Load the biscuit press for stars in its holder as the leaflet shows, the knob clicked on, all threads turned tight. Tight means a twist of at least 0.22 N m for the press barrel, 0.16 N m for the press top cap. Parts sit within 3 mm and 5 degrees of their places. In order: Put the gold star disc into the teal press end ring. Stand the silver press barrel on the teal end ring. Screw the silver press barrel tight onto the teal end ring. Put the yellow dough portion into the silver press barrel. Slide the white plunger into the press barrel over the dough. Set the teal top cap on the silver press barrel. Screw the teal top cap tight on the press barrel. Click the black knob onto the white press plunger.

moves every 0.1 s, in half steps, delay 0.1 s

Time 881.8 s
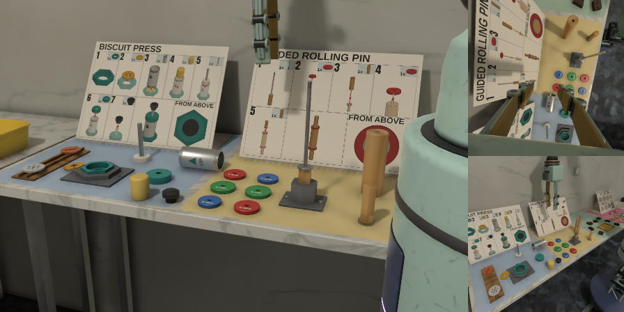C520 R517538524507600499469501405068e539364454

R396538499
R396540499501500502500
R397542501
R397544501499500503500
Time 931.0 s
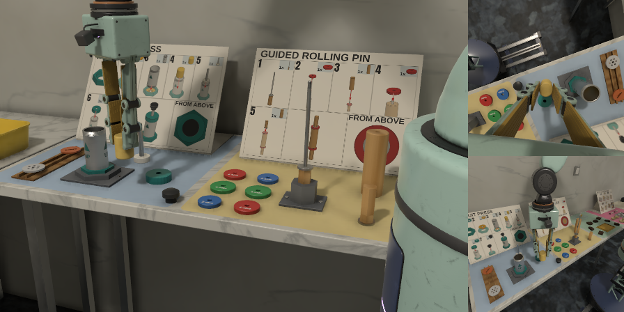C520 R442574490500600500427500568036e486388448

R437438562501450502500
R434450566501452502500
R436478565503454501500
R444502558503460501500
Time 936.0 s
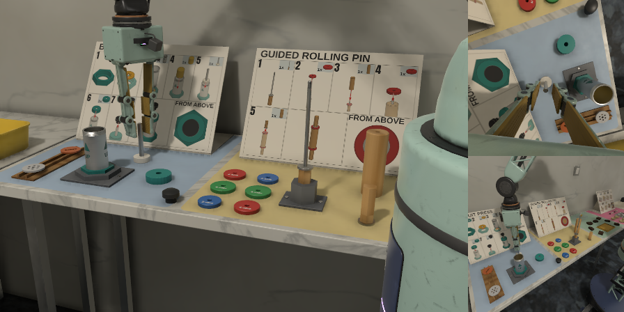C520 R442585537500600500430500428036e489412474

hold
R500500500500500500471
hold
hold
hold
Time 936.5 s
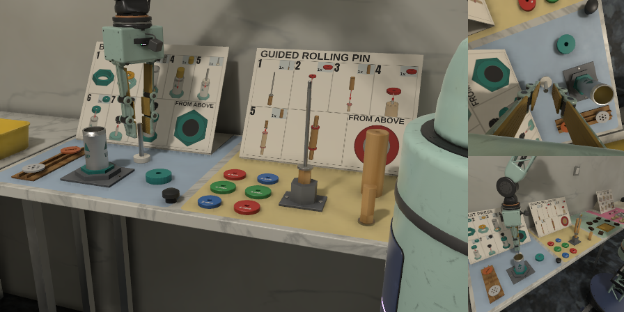C520 R442585537500600500430500428034e489412474

hold
hold
hold
hold
R497472497500490500500
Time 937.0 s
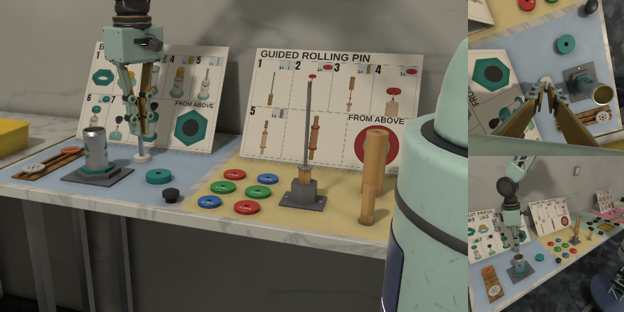C520 R442585537500600500430500428011e489412474

R493444492500480500500
R481416473500464500500
R467412457499450498500
R461408447499444498500
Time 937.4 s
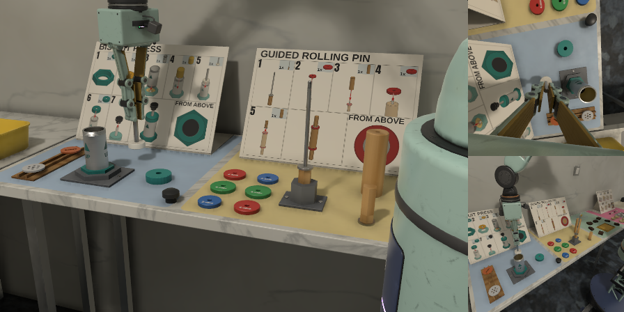C520 R439573533499600501446500416011e491405470

R457406446497442499500
R454414441497440499500
R450424436497440499500
R449454434497444499500
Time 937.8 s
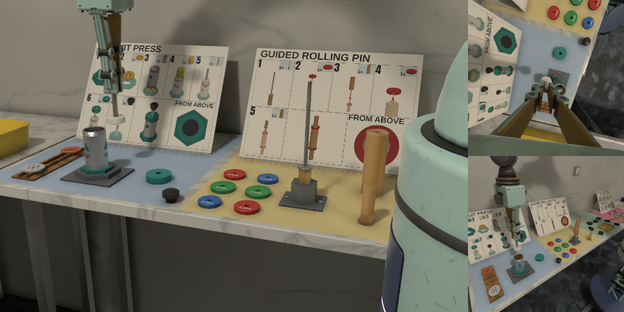C520 R430554521500600501486501401011e490392457

R452484440497450499500
R466514460497464499500
R486524482498480501500
R499518498
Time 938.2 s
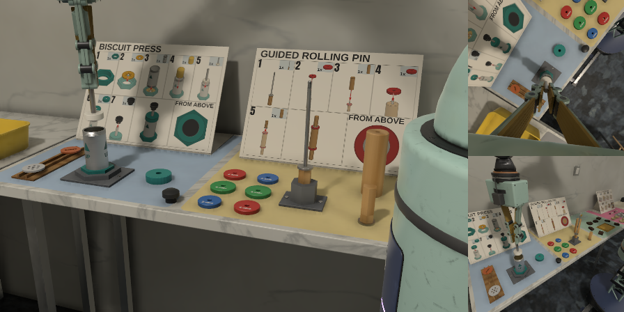C520 R421551511501600501517501402011e485389448

R501508502
R500498500498500501500
R500500500
hold
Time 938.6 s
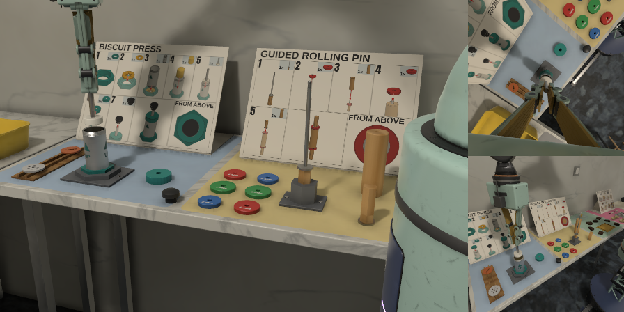C520 R421553511500600500519500402011e485390449

R500502500
R501512502
R501524502
R501536502
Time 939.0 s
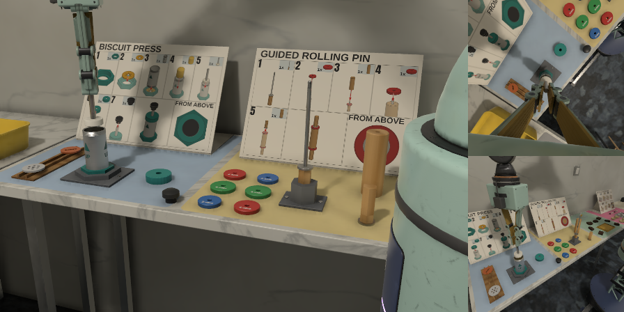C520 R422554511500600500519500402011e485391450

R500540500
R500548500
R500550500
R500540500
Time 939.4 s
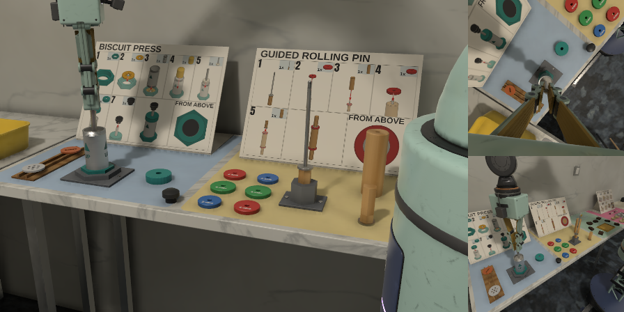C520 R422564511500600499519499402011e482396452

R500526500503500501523
R500512500
hold
R500498500500500500500
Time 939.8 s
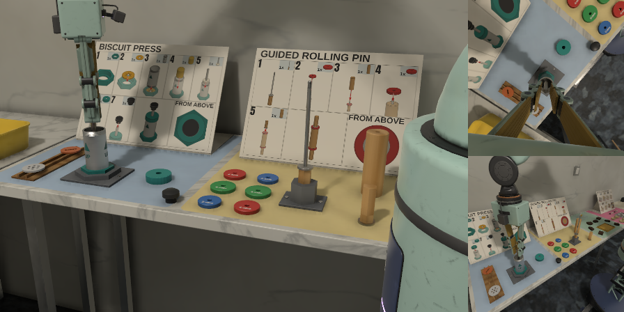C520 R422569511500600500519500402031e480399454

hold
hold
R500474500500494500500
R506450500500486500540
R530452494500470500540
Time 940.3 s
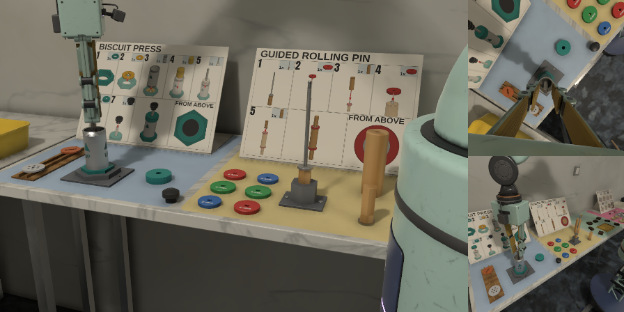C520 R421567511500600500521500402034e481398453

R556482490500454500540
R575526487500448500531
R581556487499448498500
R581574487499450498500
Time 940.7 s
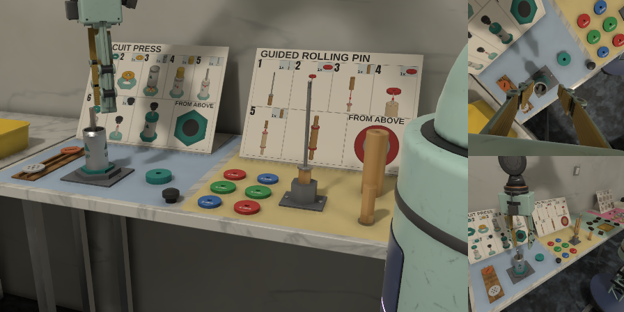C520 R432563509499600501548501412076e487390452

R581574487499450498500
R582570484499450498500
R576572486499452498500
R560572489499458498500
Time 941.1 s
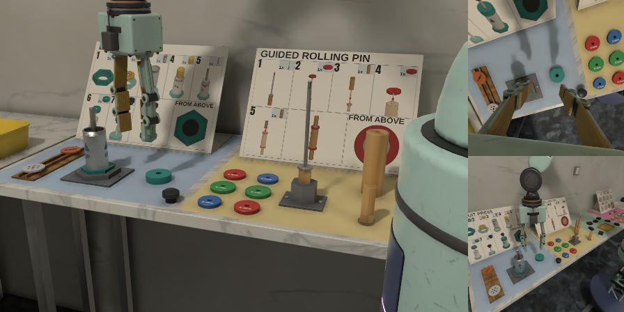C520 R449578506499600501577501436078e491394459

R538566493499466498500
R518552497499476498500
R504536500501486497500
R500516500
